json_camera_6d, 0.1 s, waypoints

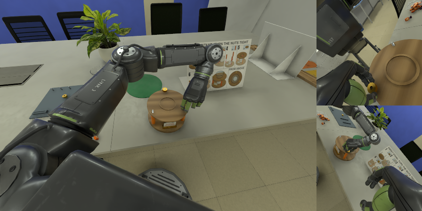R 436 -43 247, 1 66 75, -63 -58 51, 36, tips 15 21 125, 23 72 125, 6 73 125, -10 40 66, -22 39 60. L 129 4 483, 1 65 76, 48 -67 57, 19, tips 16 -27 124, 23 -62 125, 6 -61 125, -11 -43 56, -22 -42 51. Base. Head 20 50. Camera 509, 0 -64 -77
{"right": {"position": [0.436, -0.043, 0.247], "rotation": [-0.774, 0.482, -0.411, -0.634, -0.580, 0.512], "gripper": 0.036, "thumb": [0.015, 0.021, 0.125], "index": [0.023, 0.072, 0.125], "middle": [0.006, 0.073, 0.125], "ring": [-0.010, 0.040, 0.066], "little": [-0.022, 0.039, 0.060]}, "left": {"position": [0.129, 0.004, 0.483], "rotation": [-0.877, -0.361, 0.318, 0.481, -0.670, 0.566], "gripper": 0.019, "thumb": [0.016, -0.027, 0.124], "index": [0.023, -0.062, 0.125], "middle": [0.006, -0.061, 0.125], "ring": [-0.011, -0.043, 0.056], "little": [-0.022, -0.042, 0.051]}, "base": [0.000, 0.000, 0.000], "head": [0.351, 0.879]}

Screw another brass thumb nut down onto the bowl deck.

{"right": {"position": [0.437, -0.042, 0.247], "rotation": [-0.771, 0.487, -0.411, -0.637, -0.573, 0.515], "gripper": 0.036, "thumb": [0.015, 0.021, 0.125], "index": [0.023, 0.072, 0.125], "middle": [0.006, 0.073, 0.125], "ring": [-0.010, 0.040, 0.065], "little": [-0.021, 0.039, 0.060]}, "left": {"position": [0.130, 0.006, 0.480], "rotation": [-0.879, -0.358, 0.314, 0.476, -0.673, 0.567], "gripper": 0.004, "thumb": [0.015, -0.032, 0.123], "index": [0.023, -0.060, 0.124], "middle": [0.006, -0.059, 0.124], "ring": [-0.010, -0.042, 0.056], "little": [-0.021, -0.041, 0.051]}, "base": [0.000, -0.001, -0.001], "head": [0.351, 0.873]}
